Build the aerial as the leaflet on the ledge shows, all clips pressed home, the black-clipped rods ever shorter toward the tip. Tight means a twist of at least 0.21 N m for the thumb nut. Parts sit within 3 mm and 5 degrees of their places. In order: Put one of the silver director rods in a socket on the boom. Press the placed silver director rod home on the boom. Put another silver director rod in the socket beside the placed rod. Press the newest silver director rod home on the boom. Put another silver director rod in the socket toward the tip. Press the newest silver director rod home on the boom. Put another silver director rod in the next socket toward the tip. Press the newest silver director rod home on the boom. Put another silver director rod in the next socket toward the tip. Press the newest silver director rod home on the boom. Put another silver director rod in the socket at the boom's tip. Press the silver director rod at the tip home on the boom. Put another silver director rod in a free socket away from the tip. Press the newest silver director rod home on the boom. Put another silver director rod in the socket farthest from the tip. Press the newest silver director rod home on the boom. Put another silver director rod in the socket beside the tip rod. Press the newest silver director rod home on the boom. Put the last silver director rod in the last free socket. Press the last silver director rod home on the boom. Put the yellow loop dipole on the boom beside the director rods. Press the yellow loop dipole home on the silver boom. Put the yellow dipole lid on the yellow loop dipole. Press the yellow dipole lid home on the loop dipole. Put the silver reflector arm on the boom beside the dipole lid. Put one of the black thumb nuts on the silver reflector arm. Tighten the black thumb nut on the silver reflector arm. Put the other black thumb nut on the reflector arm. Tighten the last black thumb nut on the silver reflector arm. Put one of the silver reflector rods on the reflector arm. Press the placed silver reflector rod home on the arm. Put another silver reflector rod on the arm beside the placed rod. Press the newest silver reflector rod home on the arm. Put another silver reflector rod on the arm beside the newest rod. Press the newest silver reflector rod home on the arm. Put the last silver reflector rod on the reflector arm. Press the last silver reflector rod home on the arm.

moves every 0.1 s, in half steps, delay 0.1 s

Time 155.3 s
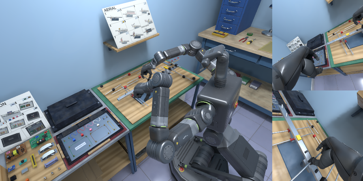C541 R507692511500600499407501536019t515522624i515570626m506543574r490540566l479539560e602646537 L497653412492599507582511444015t515474624i516432625m506456574r490460566l478460560e514660338

R496540504
hold
Rt504505501
Rt504506500
Rt505506500
R502538506t505506500
R506526504t505507500
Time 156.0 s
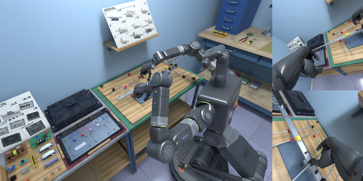C541 R507692511501600499407501536020t514522625i515570626m506543574r490540566l479539560e601646537 L497653412492599507582511444015t515474624i516432625m506456574r490460566l478460560e514660338

R510510502t505507500e510494506
R508492502t505506499e510484500
R510476504502498504500t504506499i500499500
R528466507500494504500t500501500
R556468510500488502500t497497500
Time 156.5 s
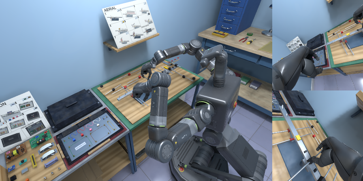C541 R508690511501600500406501535012t518529624i515569626m506543574r490540566l479539560e603644537 L496653412492599506582510444015t515474624i516432625m506456574r490460566l478460560e514660338

R583482517500480502500t497496500
R597494520500474500500
R603502524500470500500e598518546
R605500526500468500500e602522540
R603492530500464498500e605526534
